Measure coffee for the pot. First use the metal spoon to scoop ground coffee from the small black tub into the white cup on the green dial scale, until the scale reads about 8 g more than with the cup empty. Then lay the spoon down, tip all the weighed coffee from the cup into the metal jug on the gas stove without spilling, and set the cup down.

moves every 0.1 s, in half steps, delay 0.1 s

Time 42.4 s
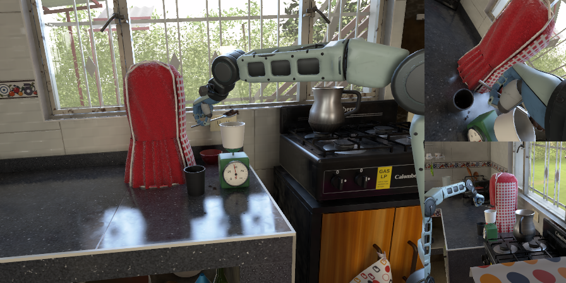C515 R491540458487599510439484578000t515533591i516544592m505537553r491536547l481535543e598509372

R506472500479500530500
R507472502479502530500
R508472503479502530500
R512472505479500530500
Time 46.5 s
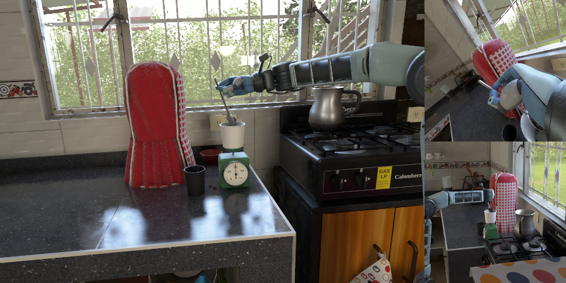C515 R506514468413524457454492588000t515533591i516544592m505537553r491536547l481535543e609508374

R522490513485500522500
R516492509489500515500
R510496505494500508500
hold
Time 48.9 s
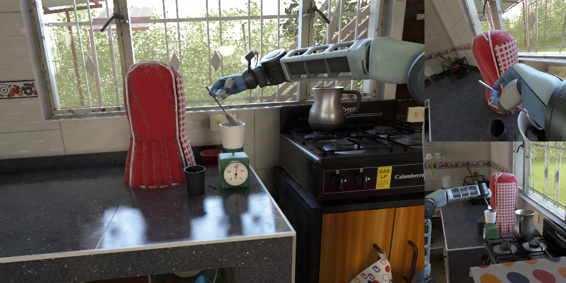C515 R498520463426559467451487586000t514533591i516544592m505537553r491536547l481535543e608508372

R482510483521500470500
R482510483523500469500
R482512483521500470500
R478510485521500470500
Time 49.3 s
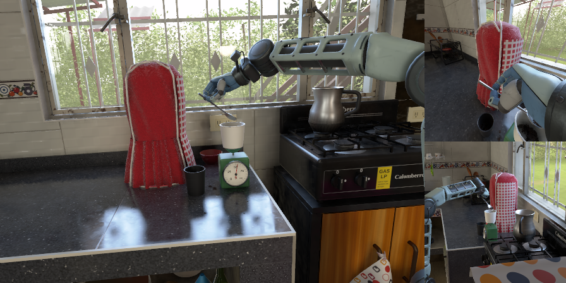C515 R494523460442579478448485584000t514533590i516544592m505537553r491536547l481535543e606508372

R474508486521502473500
R463504485518506478500
R450504483514510482500
R436514482511512488500
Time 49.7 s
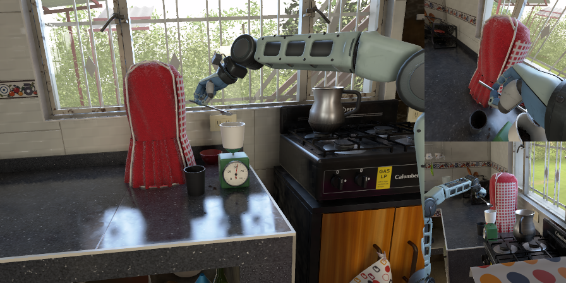C515 R486526457456589491449483584000t514533590i516544592m505537553r491536547l481535543e600509373

R429526483510516493500
R430542485507516496500
R432556483506516497500t504521487
R436568485506514497500
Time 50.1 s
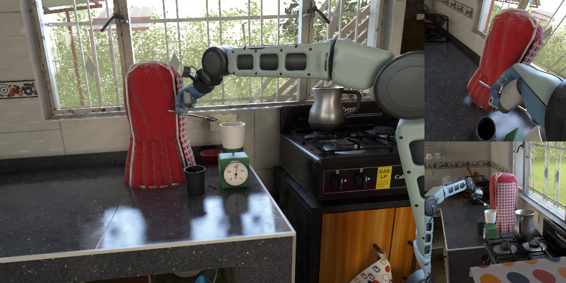C515 R470535455459591501458480589000t513533590i516544592m505537553r491536547l481535543e588512373

R443572487506514497500
R451576487506512497500
R457580488504510499500
R465572491504508499500
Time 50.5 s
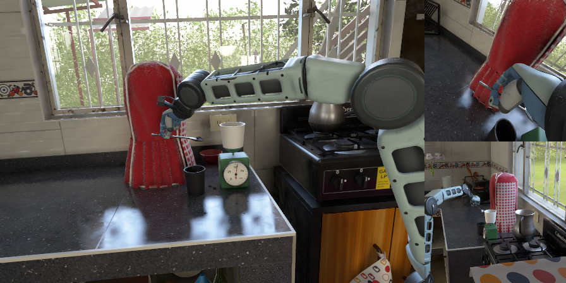C515 R459552452461592508466478591000t513533590i516544592m505537553r491536547l481535543e578515371

R474562491503508497500
R485544495
R492526497500502500500
R497510497
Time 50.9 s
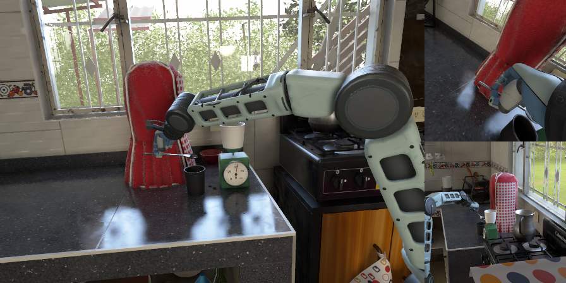C515 R454563451463592510469477592000t513533590i516544592m505537553r491536547l481535543e571517370

hold
hold
hold
hold
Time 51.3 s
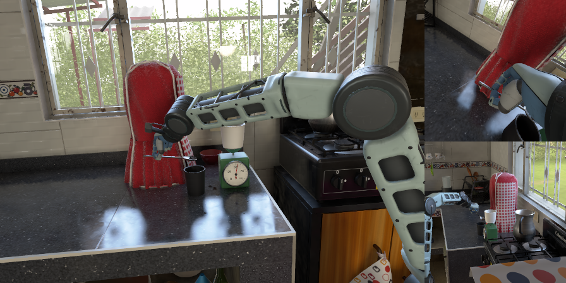C515 R454564451463592510469477592000t513533590i516544592m505537553r491536547l481535543e571517369

hold
R503496500
Rt505521488
hold
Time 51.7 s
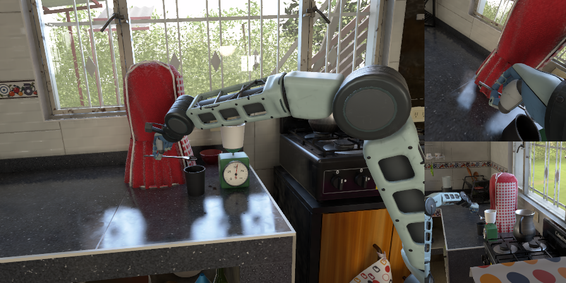C515 R454564451463592510469477592000t513533590i516544592m505537553r491536547l481535543e571517370

R504496499
hold
R504496499503502503500
R506496497504506510500
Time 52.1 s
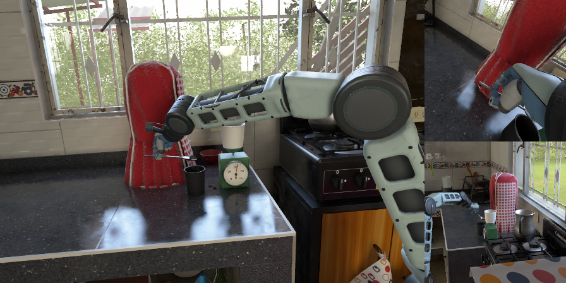C515 R454564452462592511470476592000t513533590i516544592m505537553r491536547l481535543e571517369

R510496496506510519500
R516494494510514526500e513494464
R519490494508512530500e514494458
R520484495505508533500
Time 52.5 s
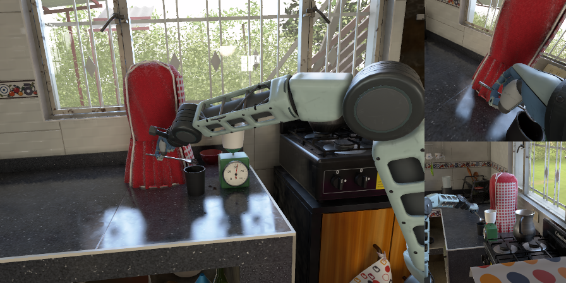C515 R456563451448583519482467593000t513533590i516544592m505537553r491536547l481535543e574516362

R521478497504504537500
R524476500501502537500
R527476500501502537500t506521488
R527474500501502537500
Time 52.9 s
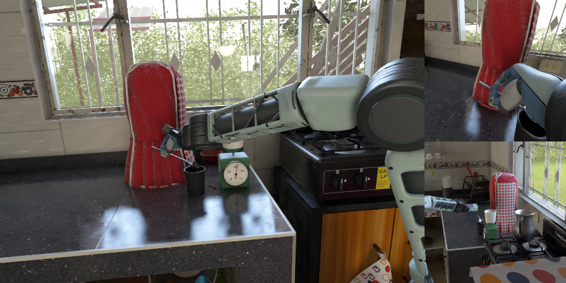C515 R460558451428566521494463593000t513533590i516544592m505537553r491536547l481535543e570519345

R529468496501500537500
R534468502502500538500e424572407
R534474502502502538500e426572424
R533476500501502537500e438566443
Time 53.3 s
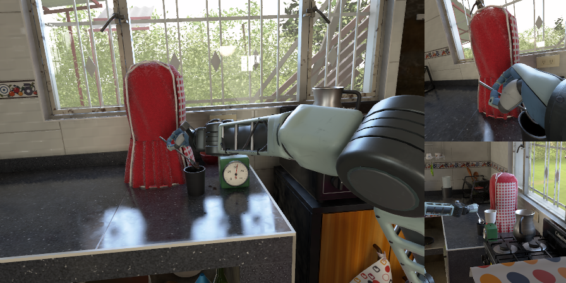C515 R466552450412543522504462592000t514533590i516544592m505537553r491536547l481535543e555533325

R535478501501500537500e447558459
R534484499502500536500e454554469
R535486501502500538500
R537488499502500538500
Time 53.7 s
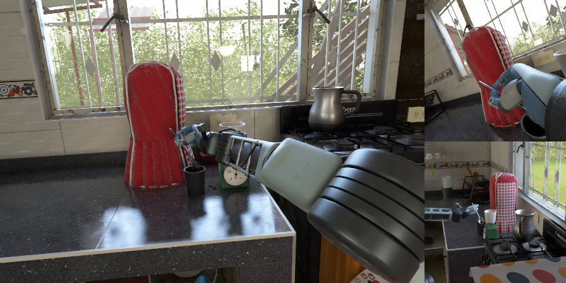C515 R472548450404517522514464592000t514533590i516544592m505537553r491536547l481535543e545544317

R538490501501502537500
R537492499501502537500e464544487
R537496499501500537500e464546490
R534500499501500537500e465544494
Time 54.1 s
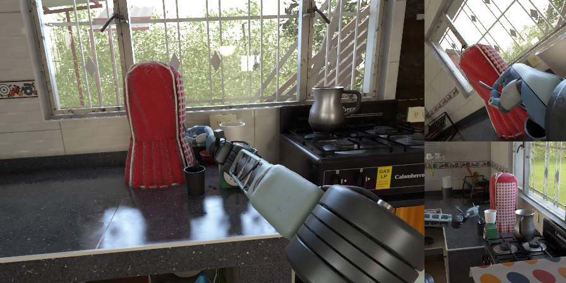C515 R480545450403490522524468592000t514533590i516544592m505537553r491536547l481535543e538553314

R537502499501500537500e466542495
R537506499501500537500
R533506500501500534500
R524504500501500526500
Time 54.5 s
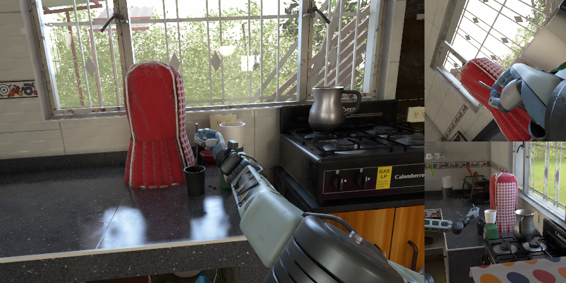C515 R487546450409464522532476592000t514533590i516544592m505537553r491536547l481535543e532561313

R516500499501500516500t506522487
R507498499501500507500
hold
hold
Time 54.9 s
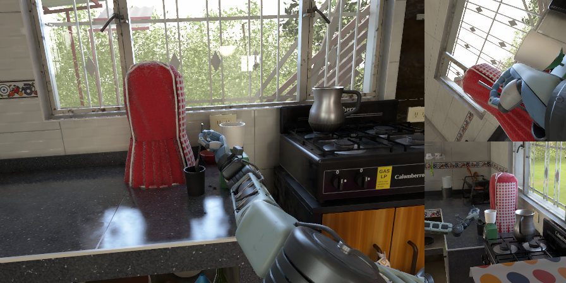C515 R489546450412457521533477591000t515533591i516544592m505537553r491536547l481535543e530563313

hold
hold
R497494500499500496500
R493492501499500490500
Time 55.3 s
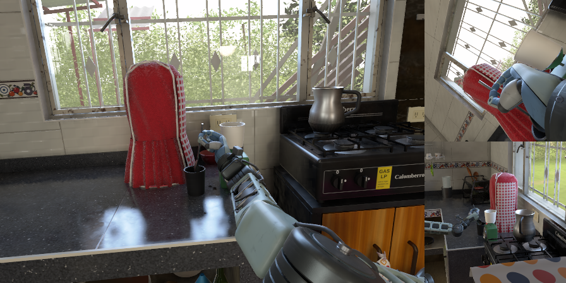C515 R489546450412459522533477592000t515533591i516544592m505537553r491536547l481535543e530563313

R484486501500500482500e511484501
R476482500499500474500
R467478500499500469500
R463476501498500464500
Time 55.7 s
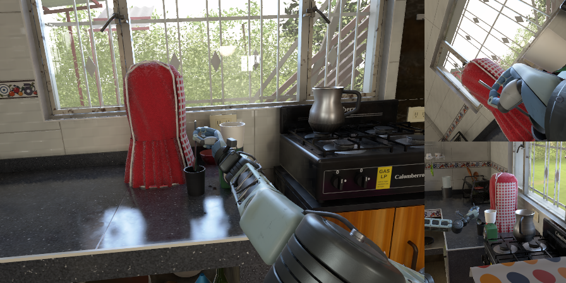C515 R483543450406475522529472592000t515533591i516544592m505537553r491536547l481535543e535557314

R462480499498500462500e536452508
R465484499499500463500
R465490499501500462500
R465494499499500460500
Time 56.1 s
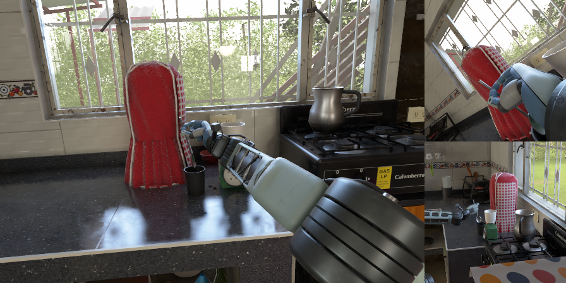C515 R474541450403503522520466592000t515533591i516544592m505537553r491536547l481535543e543546316

R467496500498498462500
R473496497498498462500e558438532
R484494491499496463500
R494492484499494463500
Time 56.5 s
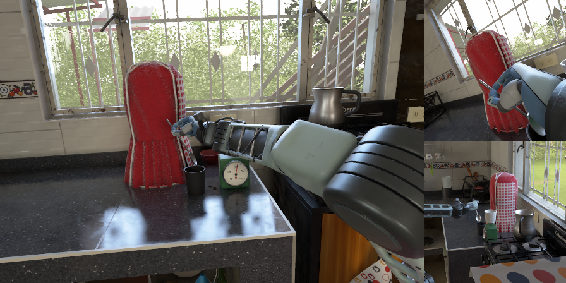C515 R468542449407531521508463592000t516532591i516544592m505537553r491536547l481535543e556533323

R511492479498492464500
R520498471498488464500e643410582
R521506473499488469500
R520512477500490473500
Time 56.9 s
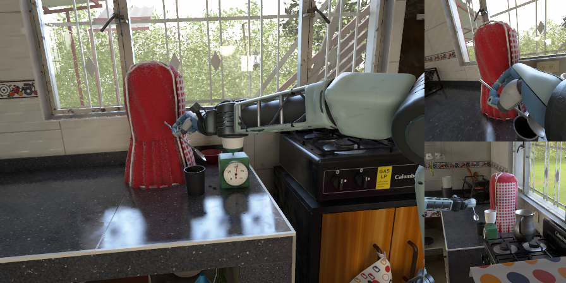C515 R471543444417554514492464593000t516532591i516544592m505537553r491536547l481535543e584515338

R520516477500490473500e627454630
R520524477499490472500e624468657
R521532473500490470500e609486660
R526538469503488468500e579502633
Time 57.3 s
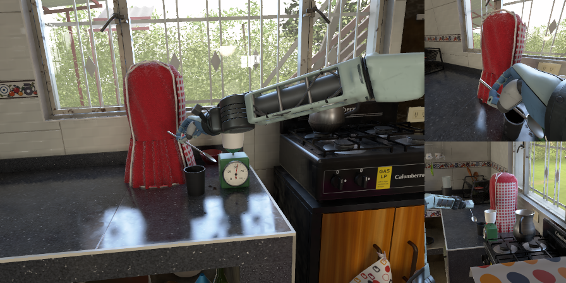C515 R475549439430570509478467592000t516532591i516544592m505537553r491536547l481535543e609508369

R526546466503488465500e550508595
R527552468502488463500e529510568
R526558466502488463500e514508549
R524568467503488465500e502506533
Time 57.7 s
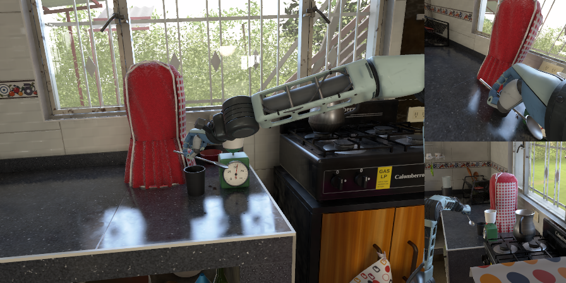C515 R481562432450587505462473588000t516532591i516544592m505537553r491536547l481535543e617510385

R524576467506488465500e492504518
R523582472506488468500e484502506
R519586473504490472500e477500499
R515580478504494480500e475500499
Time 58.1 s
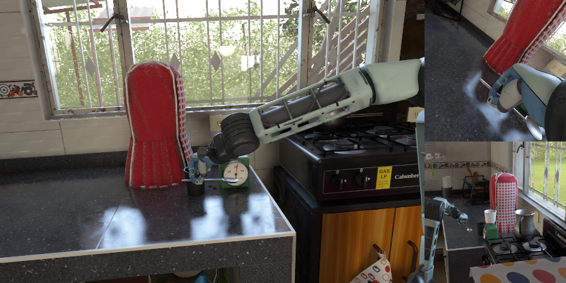C515 R486580426472596505449480584000t516532591i516544592m505537553r491536547l481535543e614510386

R511568485504496486500e477502504
R507554493e481504512
R503540497500498497500
R501526499
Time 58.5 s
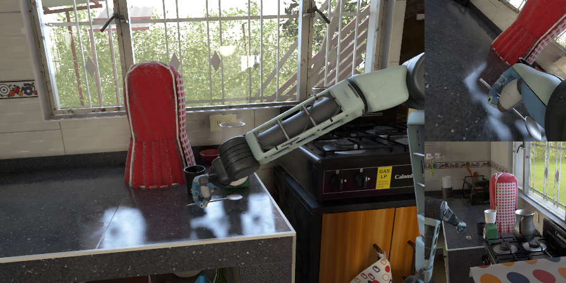C515 R488593424478597506446483582000t516532591i516544592m505537553r491536547l481535543e609511388

R501518499
R504510499
R503504497
R501502499
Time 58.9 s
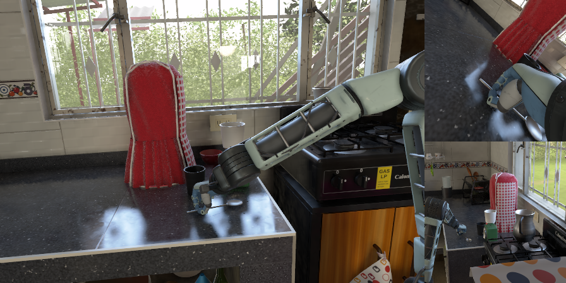C515 R488597424478597506445483582000t516532591i516544592m505537553r491536547l481535543e608511390

hold
hold
Rt502521487i506477477
Rt501510495i503487490
Rt500499500i500501500
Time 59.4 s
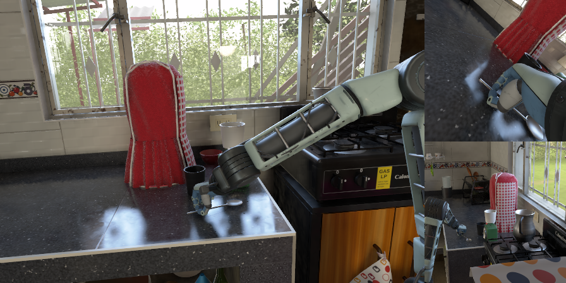C515 R488597424478597506446483582000t516532591i516544592m505537553r491536547l481535543e608511390

Rt500498500i500502500
Rt500497500i499503500
Rt500496500i499504500
Rt499492500i499510499m500499504r500498502l500500502
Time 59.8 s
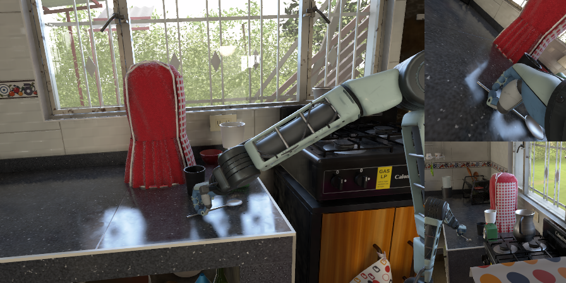C515 R488597424478597506446483582000t516529592i515546592m505537553r491536547l481535543e608511390

Rt499494500m500500505r500498505l501498504
Rt499497499m500500505r500499504l500499503
Rt499499499m500500505l501499504
Rr500500502l501499503
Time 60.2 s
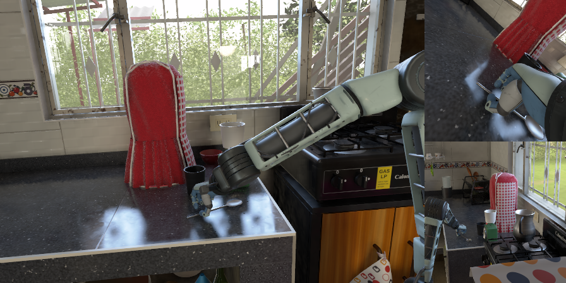C515 R488597424478597506446483582010t515523591i515555591m505537558r491534551l481534546e608511390

Rm500500503
Rr500500502
Rr500500502l500500501
hold
Rr500500502
Rr500500501
hold
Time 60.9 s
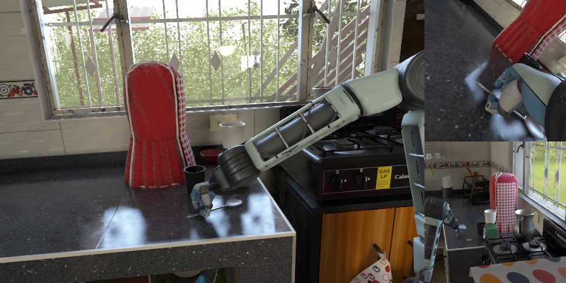C515 R488597424478597506446483582011t515523590i515556591m505537562r491534555l482533550e608511390

R501488499
R501478499
R503466503501506501500
R502456509500510503500
R503454516498516504500
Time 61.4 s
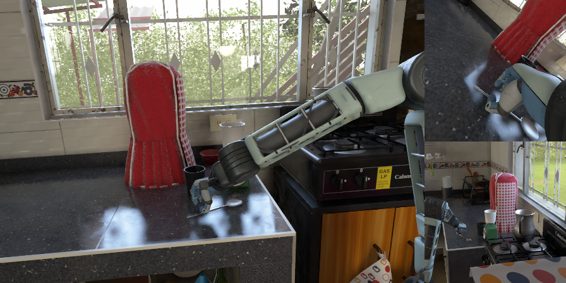C515 R488592425478597507448482584011t515523590i515556591m505537562r491534555l482533550e610510387

R504458523498524507500
R507466526498532507500
R508472527497534508500
R511470525495536510500
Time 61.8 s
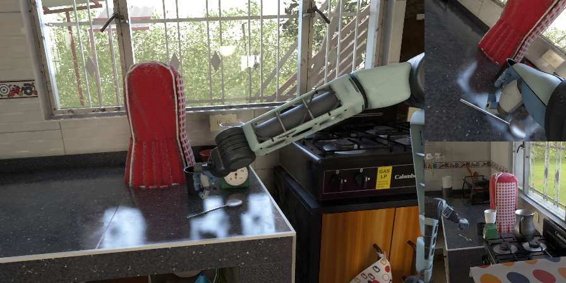C515 R488584430475596510466482592011t515523590i515556591m505537562r491534555l482533550e609510384

R519464521494536508500
R525456516493536507500
R531452510491536508500
R538444504490536509500
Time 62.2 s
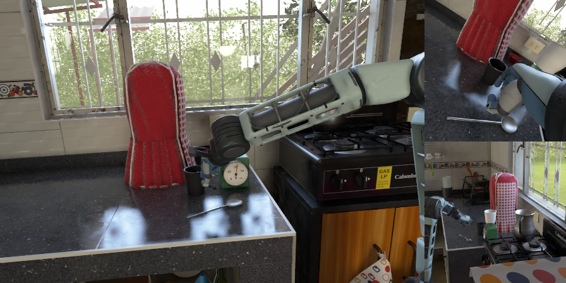C515 R492576435472595512494486599011t515523590i515556591m505537562r491534555l482533550e608509378

R545440500490534509500e485492366
R550440496492534509500e473500341
R553436493495534512500e479510366
R555440499499534514500e491512400
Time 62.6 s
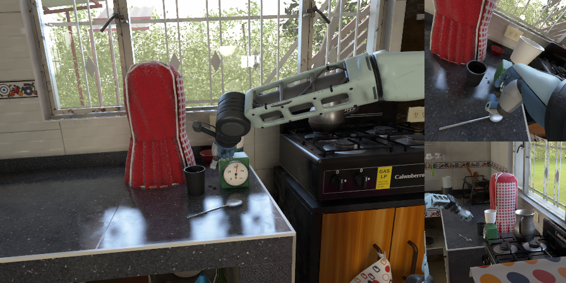C515 R502563435468594513520493598011t515523590i515556591m505537562r491534555l482533550e605509349

R555444499503534516500e495514416
R552454501506532516500
R549460507509532516500
R545468511512530519500
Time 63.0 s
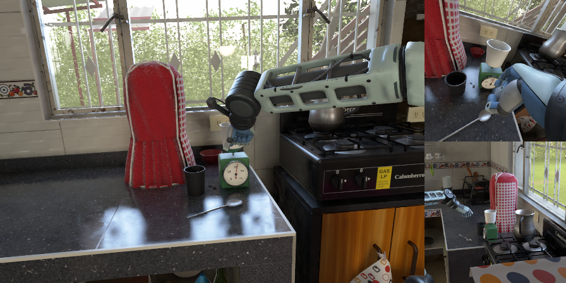C515 R513552435461589525545495589011t515523590i515556591m505537562r491534555l482533550e603512332

R540474512515528519500
R539480516515528519500e477520451
R536484519516528521500e474520456
R530488521519526521500
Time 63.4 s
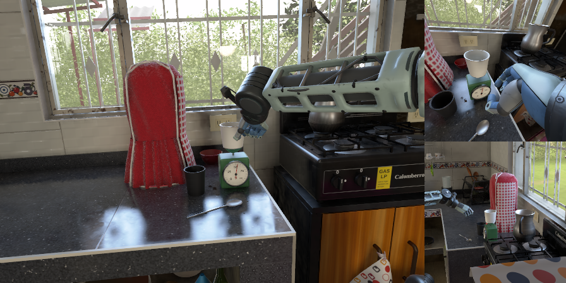C515 R521547439455579543564495577011t515523590i515556591m505537562r491534555l482533550e598517320

R527490521519524521500
R527494524519524521500
R526496525519524521500
R523498523517522519500
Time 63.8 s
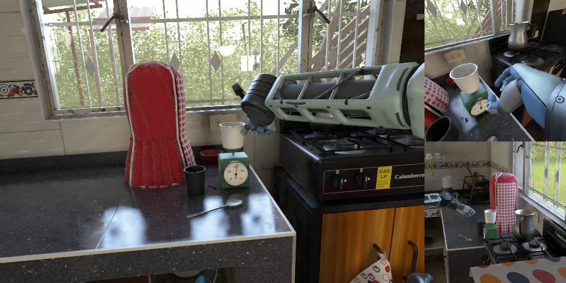C515 R527545445454564561578496563011t515523590i515556591m505537562r491534555l482533550e588523312

R520496520516520518500
R513498515512516513500e460522485
R509498510508510509500e475514493
R507498505504504504500e488508495
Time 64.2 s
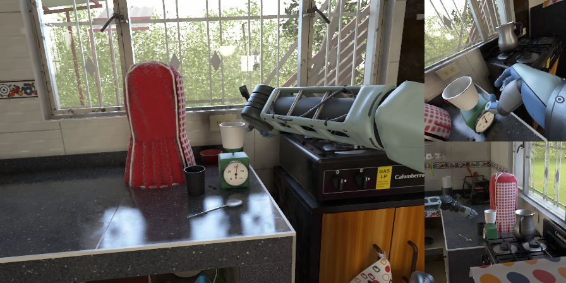C515 R530544449456552573586500552011t515523590i515556591m505537562r491534555l482533550e579528308

Re495504497
R503498500
hold
hold
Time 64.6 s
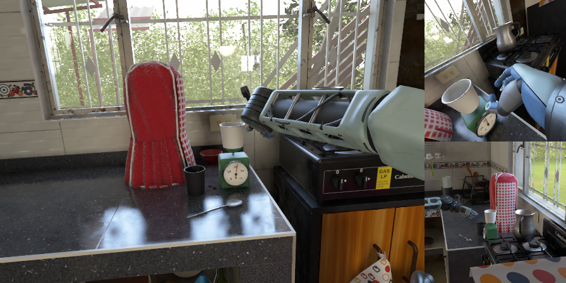C515 R531544450456550574586500551011t515523590i515556591m505537562r491534555l482533550e578528308

Rt500498502i499504502m500500502
Rt500486510i499517506m499505515r500499505l500500502
Rt500467511i500534505m498529532r498512530l500502518
Rt499454499i503542499m498555530r497546541l497524536
Rt497462490i504535492m499564512r496571525l492559527
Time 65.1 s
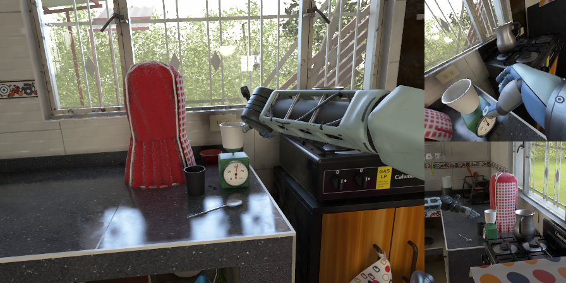C515 R531544449456550574586500551073t514491602i514590598m503564595r490546587l482536571e578528308

Rt498478488i503520492m500543498r499565500l492569499
Rm500522493r501536489l494544486
Rt500497496r502512493l500515488
Rt500500499i501498501m500500501r501499501l502502498
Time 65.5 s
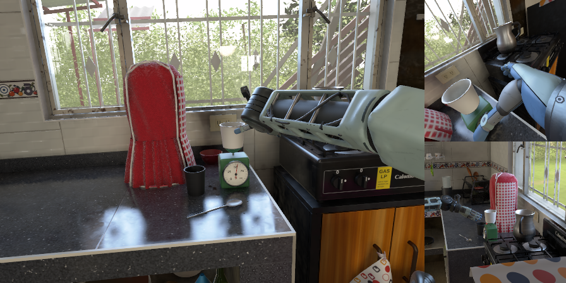C515 R531544449456550574586500551081t512469590i517610590m503609592r489610588l473601574e578528308

R500500506t500508506i500489508m500489508r500488509l503497503
R495502515t500511509i500488509r500489509l502494506
R488508529t500506506i500501500m500500499r500496503l501498503
R481514541t500497497i500502498m500502499r500499501e470494535
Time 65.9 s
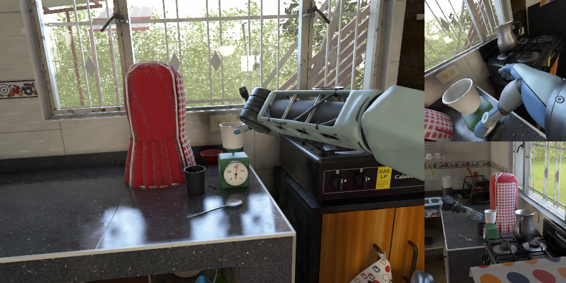C515 R529545453456550574586500551081t512478597i517601597m503600598r489600596l476598578e576528311

R476518551501500501500t500499498i500497502m500498502r500498501l500498502e465494545
R474516552t500501500i500495504e462496547
R476510548t500503502i500496503e466498543
R479506543t500504503i500498502e471498539
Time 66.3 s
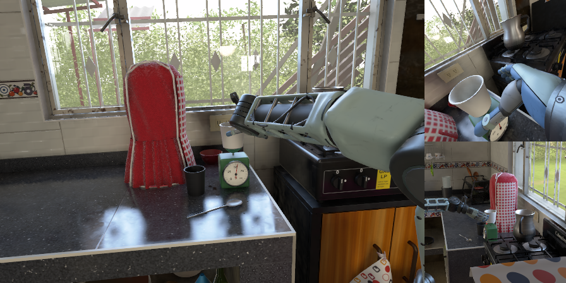C515 R523549464456550575586500551081t512477596i517599598m503599600r489599597l476596580e568527321

R482502537t500502501i500497501m500499500e475498535
R483500534t500499499i500499500e480498534
R484498530t502501501e483498532
R486498529e481500530
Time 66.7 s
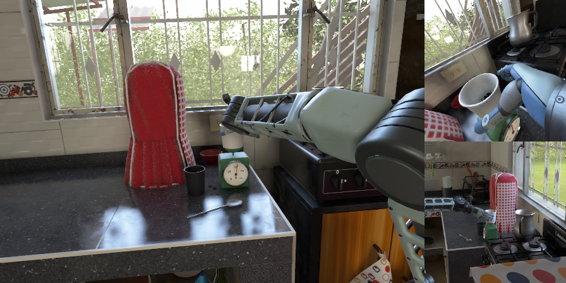C515 R519549472456550575586500551081t513479597i517597599m503598600r489599597l476596580e563526328

R487496522e484500525
R492496515t499501500e491500516
R497496508e494500508
Re497500503
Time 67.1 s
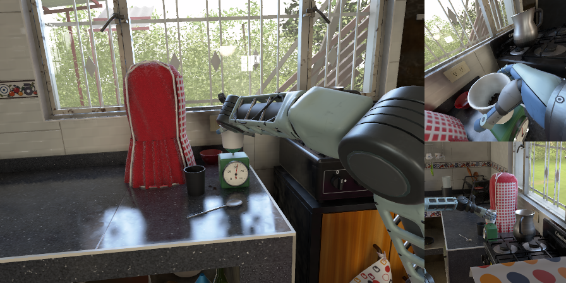C515 R516549476456550575586500551081t513481598i517598599m503598600r489599597l476596580e561527332

hold
hold
hold
hold
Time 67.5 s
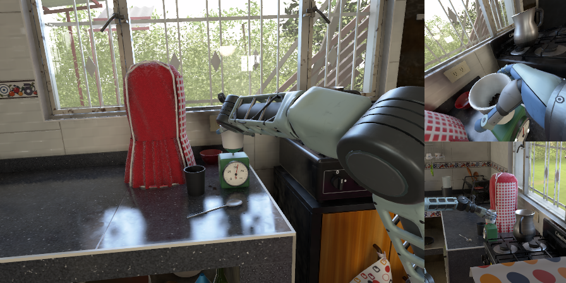C515 R516549476456550575586500551081t513481598i517598599m503598600r489599597l476596580e561527332

Rt500504503i500496503m500496503r500496503l500496503
hold
Ri500495503m500496503r500495503l500495503
Rt500506503i500494504m500495503r500494503l500495503
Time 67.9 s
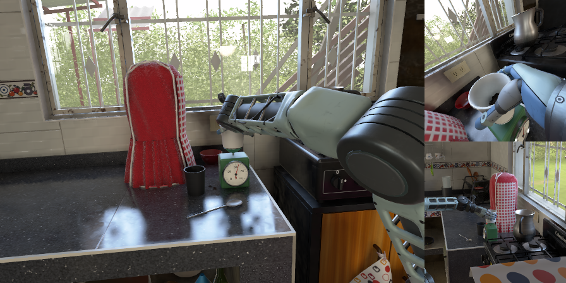C515 R516549476456550575586500551081t513484601i517594602m503594603r489594600l476591583e561527332

Rt500508503i500494503m500495502r500494502l500496503
Ri500494502m500494501r500495501
Rt500501500i500499500m500495500r500496500
Rm500494500r500494500l500498501
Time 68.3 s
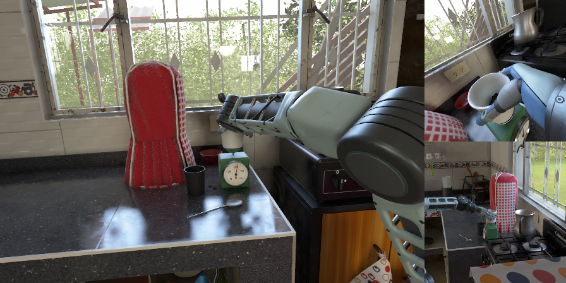C515 R516549476456550575586500551081t513489603i517589604m503587605r490587602l476587586e561527332

Ri500502499m500494500r500494500l500498501
Rt500499500m500494501r500494500
Ri500501500m500494501r500494500
Ri500501500m500495500r500494500
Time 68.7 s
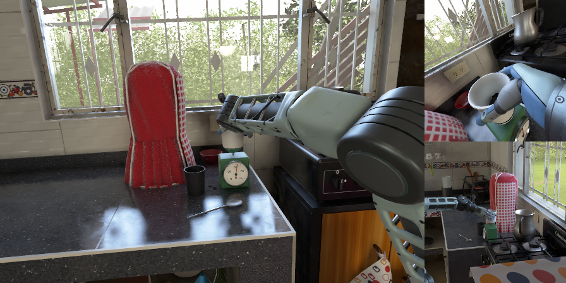C515 R516549476456550575586500551081t513487603i517591603m503580606r490580602l476586587e561527332

Rt500503501m500501500r500501500l500498501
Rt500509503i500497501m500500499l500496502
Rt500514504i500494502m500498500
Rt500514503i500493502m500495500
